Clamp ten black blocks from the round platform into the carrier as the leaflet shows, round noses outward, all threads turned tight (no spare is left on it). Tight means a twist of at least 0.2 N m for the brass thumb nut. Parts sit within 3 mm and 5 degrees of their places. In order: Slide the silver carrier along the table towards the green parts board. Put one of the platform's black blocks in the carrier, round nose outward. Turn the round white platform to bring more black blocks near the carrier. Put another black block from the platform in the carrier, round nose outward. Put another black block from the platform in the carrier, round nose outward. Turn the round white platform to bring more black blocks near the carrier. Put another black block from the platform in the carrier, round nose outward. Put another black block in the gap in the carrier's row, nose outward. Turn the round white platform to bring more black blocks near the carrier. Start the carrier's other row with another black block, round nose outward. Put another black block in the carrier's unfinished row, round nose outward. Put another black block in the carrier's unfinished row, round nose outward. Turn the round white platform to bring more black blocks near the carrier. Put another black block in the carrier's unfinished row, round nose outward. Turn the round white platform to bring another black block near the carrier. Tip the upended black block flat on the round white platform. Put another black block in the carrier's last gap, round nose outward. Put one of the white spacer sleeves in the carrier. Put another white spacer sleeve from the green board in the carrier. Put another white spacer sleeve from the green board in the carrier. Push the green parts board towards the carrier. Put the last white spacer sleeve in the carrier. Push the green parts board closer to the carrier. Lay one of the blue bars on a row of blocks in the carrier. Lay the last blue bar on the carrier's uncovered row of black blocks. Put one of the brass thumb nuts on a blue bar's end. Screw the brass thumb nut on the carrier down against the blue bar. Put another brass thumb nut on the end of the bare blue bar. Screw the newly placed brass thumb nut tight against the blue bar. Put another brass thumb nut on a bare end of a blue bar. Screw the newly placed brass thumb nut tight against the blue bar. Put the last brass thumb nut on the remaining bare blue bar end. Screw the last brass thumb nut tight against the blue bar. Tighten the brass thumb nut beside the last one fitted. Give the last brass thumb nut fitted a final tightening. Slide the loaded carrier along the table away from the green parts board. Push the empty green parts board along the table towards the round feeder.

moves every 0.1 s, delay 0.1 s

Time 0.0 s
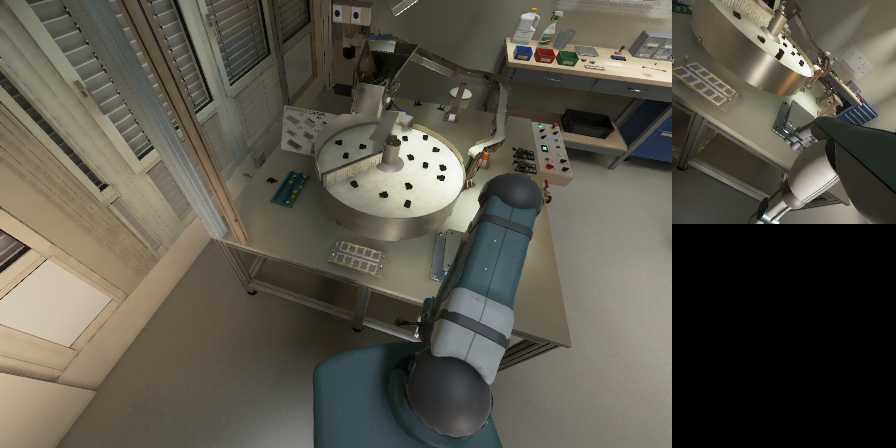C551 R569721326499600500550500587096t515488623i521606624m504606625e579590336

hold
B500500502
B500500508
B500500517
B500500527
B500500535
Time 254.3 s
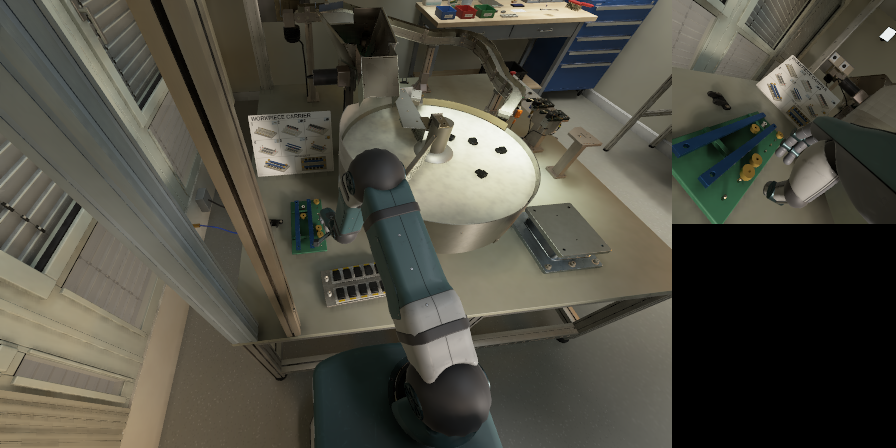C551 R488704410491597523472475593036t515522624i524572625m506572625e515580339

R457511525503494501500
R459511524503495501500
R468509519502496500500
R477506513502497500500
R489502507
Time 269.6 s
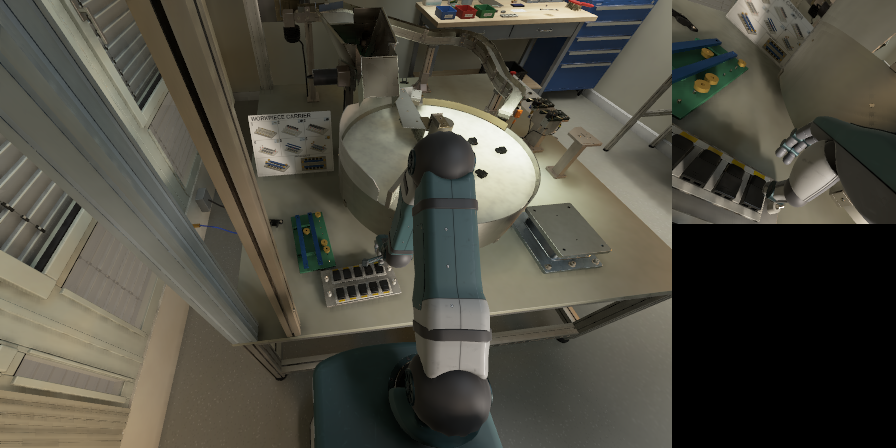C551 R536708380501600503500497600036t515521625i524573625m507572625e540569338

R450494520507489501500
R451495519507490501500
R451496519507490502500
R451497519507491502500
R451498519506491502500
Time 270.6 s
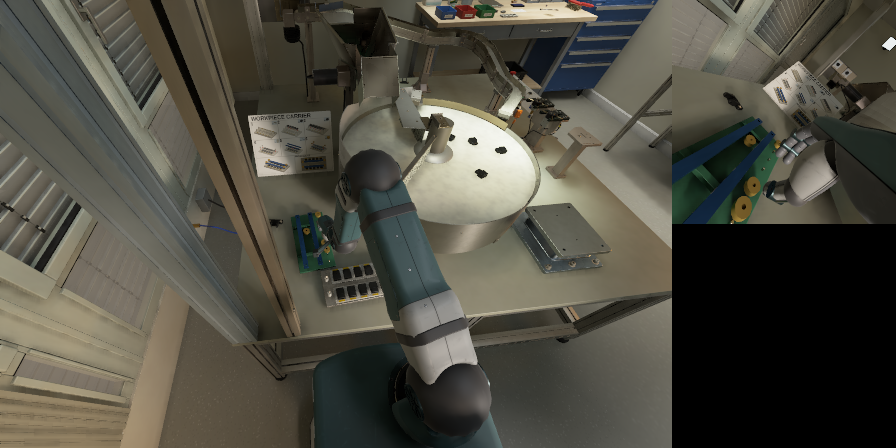C551 R486706403491596526468473591036t515521625i524573625m507572625e513579338

R453507519506493503500
R453508519506494503500
R454508518506494504500
R457507517506495504500
R466505514505496503500
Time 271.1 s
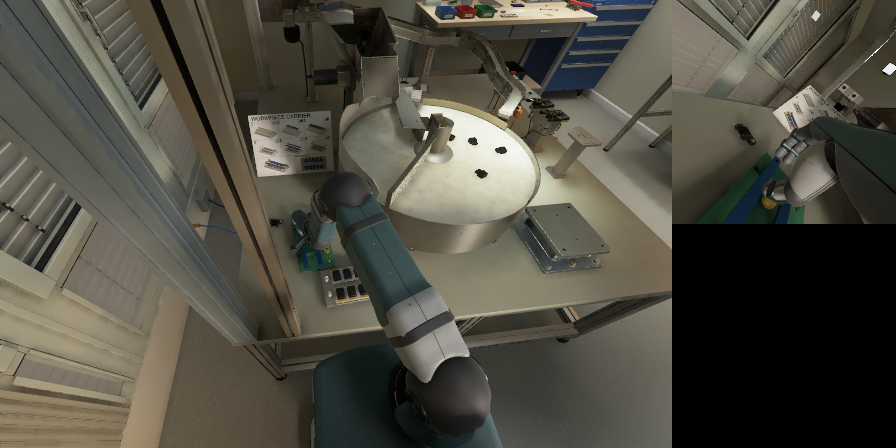C551 R461709414483593534459462583036t515521625i524573625m507572625e502592339

R476503510504497502500
R487502505
hold
hold
hold
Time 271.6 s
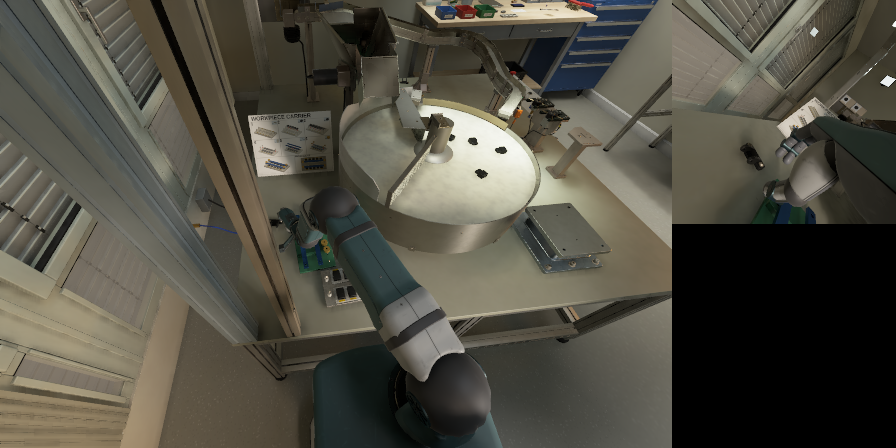C551 R450711419479590538457456579036t515521625i524573625m507572625e498600339

R500505500t500489500i500511500m500511500
R500511500t500483500i500517500m500517500
R500517500
R500519500
R502515500
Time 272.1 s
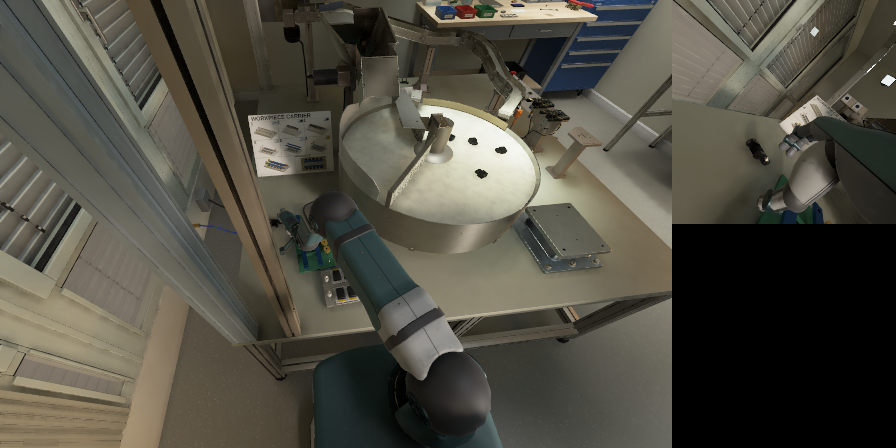C551 R450716419479590538457457579067t515506625i524588626m507588625e498604339

R505508503500501500500
R511503508500502500500
R517501513500504500500
R521501516500504500500
R522500516500504500500t498499499
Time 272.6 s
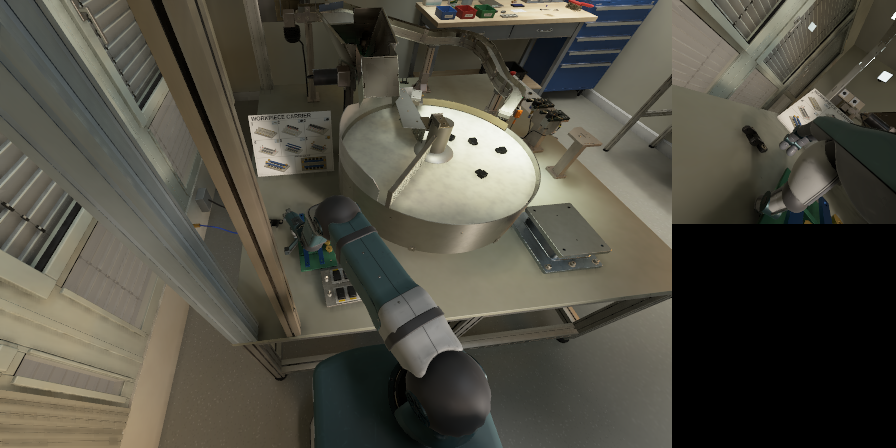C551 R455719423480590539460457581070t517505625i524589625m507589625e500608341

R523500516500504500500
R523500516500504500500
R523500515500504500500t497500500
R520500512500504500500
R512498508
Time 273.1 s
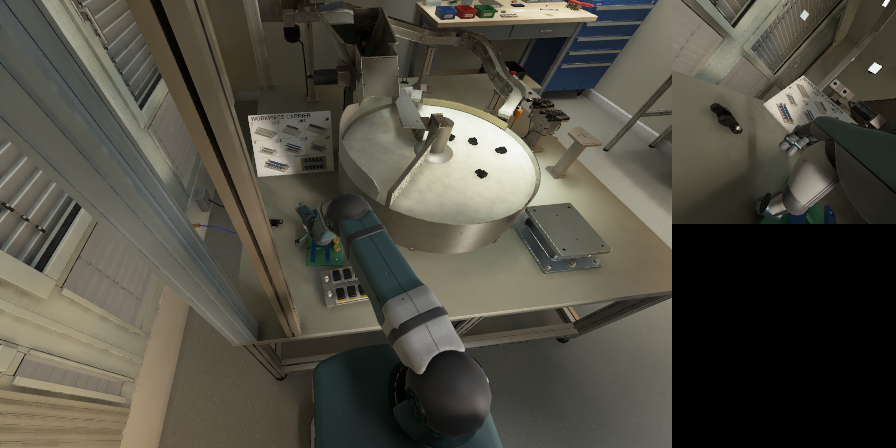C551 R467720430484590540466457584070t516504624i524589625m507589625e506610344

R504495504
R501488502
R501482500t501500500
R506479496
R512479492500501500500
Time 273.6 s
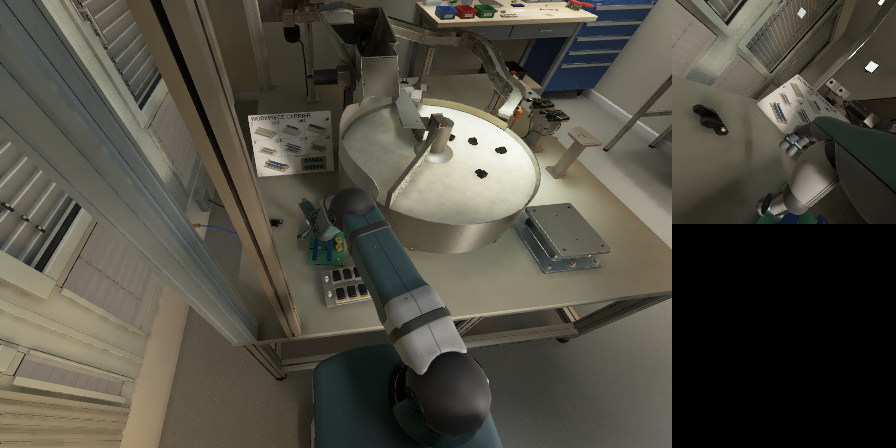C551 R469714432484590540467457584070t514504624i524589625m507589625e508606344

R522483487500503500500
R530486482500504500500
R538489477500505500500
R544492474500506500500
R547498473500506500500
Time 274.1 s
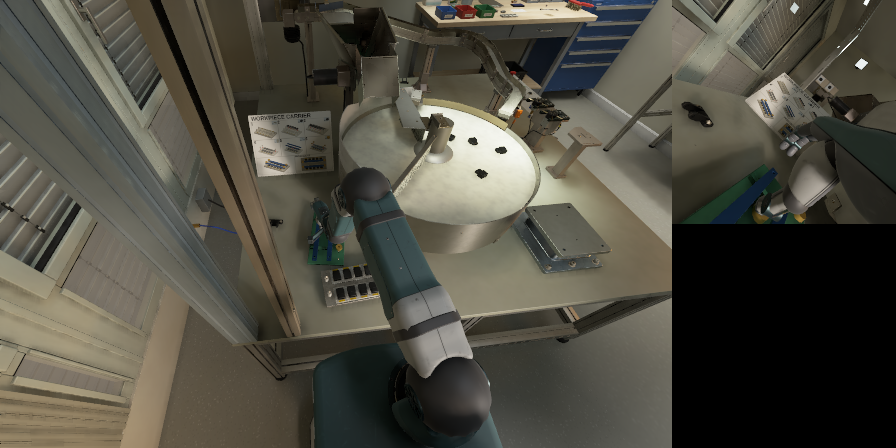C551 R484706422487590542473456586070t515504624i524589625m507589625e513592343

R547504473500507500500
R544510474499507500500
R540513477499506499500
R531511482500505499500
R522508488500504500500
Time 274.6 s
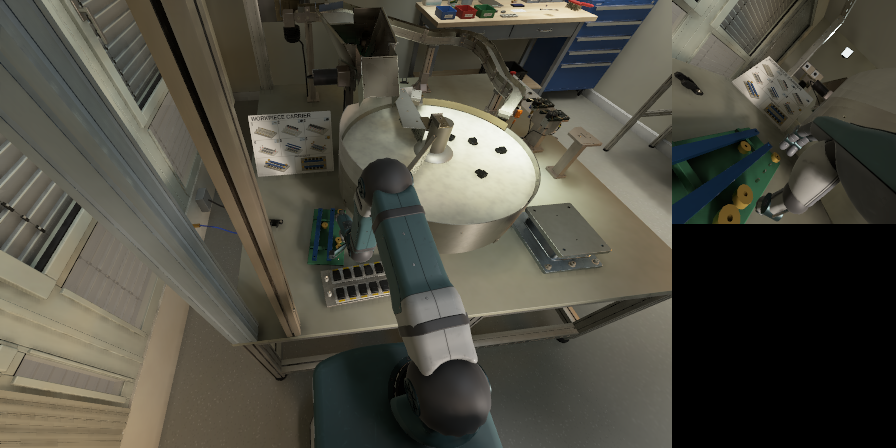C551 R506709409492590543483456588070t515504624i524589625m507589625e522587344

R512505494
hold
R501500500
hold
R500500501
R498504505
R496509508500499500500
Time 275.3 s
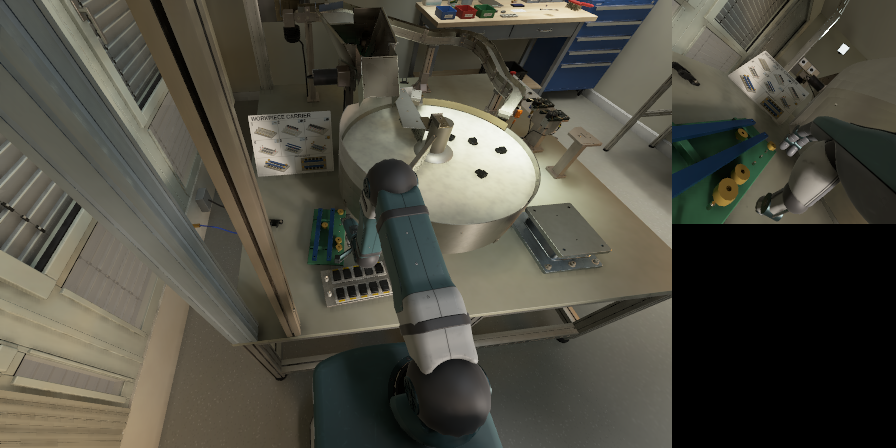C551 R511711407492590543485456589070t515504624i524589625m507589625e525589345

R497515506
R499519502
R498516500
R496510500500499500500
R489505498500498500500
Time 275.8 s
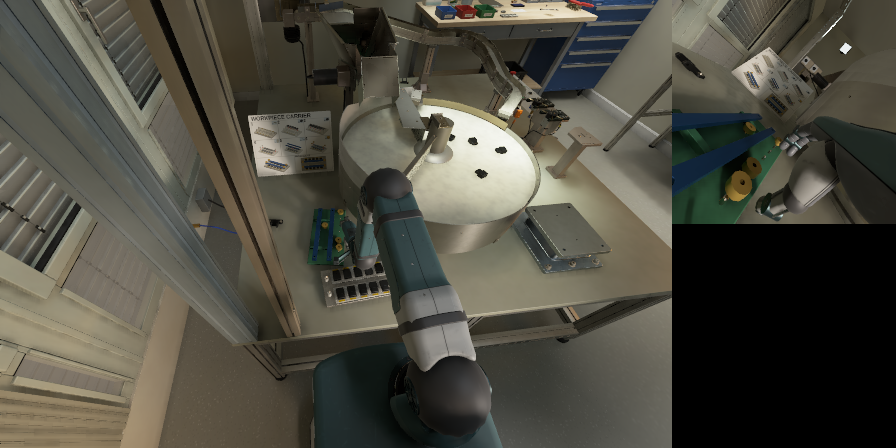C551 R509718409492590543484457589070t515504624i524589625m507589625e524596347

R482501498500496500500
R476500497500495500500
R473500497500495500500t502500500
R473501498500495500500
R473500499500495500500
